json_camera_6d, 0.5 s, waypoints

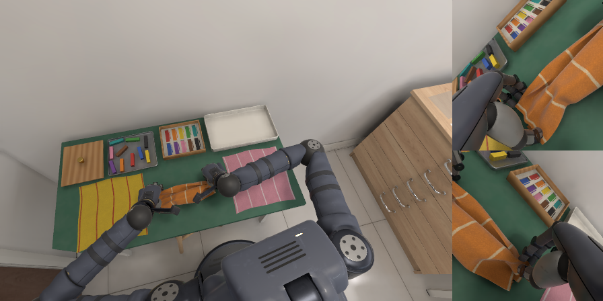R -63 126 935, -3 47 88, -50 -77 40, 2, tips 16 38 124, 21 54 126, 4 57 125, -13 50 121, -28 52 109. L -259 196 916, -4 47 88, 10 88 -46, 56, tips 15 -16 124, 21 -88 125, 4 -85 125, -13 -81 122, -28 -83 110. Base. Camera 924, 3 -47 -88
{"right": {"position": [-0.063, 0.126, 0.935], "rotation": [-0.865, 0.429, -0.259, -0.501, -0.770, 0.396], "gripper": 0.002, "thumb": [0.016, 0.038, 0.124], "index": [0.021, 0.054, 0.126], "middle": [0.004, 0.057, 0.125], "ring": [-0.013, 0.050, 0.121], "little": [-0.028, 0.052, 0.109]}, "left": {"position": [-0.259, 0.196, 0.916], "rotation": [0.995, -0.068, 0.079, 0.097, 0.881, -0.464], "gripper": 0.056, "thumb": [0.015, -0.016, 0.124], "index": [0.021, -0.088, 0.125], "middle": [0.004, -0.085, 0.125], "ring": [-0.013, -0.081, 0.122], "little": [-0.028, -0.083, 0.110]}, "base": [0.000, 0.000, 0.000]}

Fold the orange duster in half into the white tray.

{"right": {"position": [-0.063, 0.125, 0.935], "rotation": [-0.865, 0.430, -0.259, -0.501, -0.770, 0.396], "gripper": 0.001, "thumb": [0.015, 0.039, 0.124], "index": [0.021, 0.053, 0.125], "middle": [0.004, 0.057, 0.125], "ring": [-0.013, 0.051, 0.121], "little": [-0.028, 0.052, 0.109]}, "left": {"position": [-0.259, 0.198, 0.919], "rotation": [0.993, -0.086, 0.080, 0.114, 0.878, -0.465], "gripper": 0.085, "thumb": [0.016, 0.007, 0.122], "index": [0.021, -0.091, 0.125], "middle": [0.004, -0.099, 0.125], "ring": [-0.013, -0.091, 0.122], "little": [-0.027, -0.090, 0.108]}, "base": [0.000, 0.000, 0.000]}
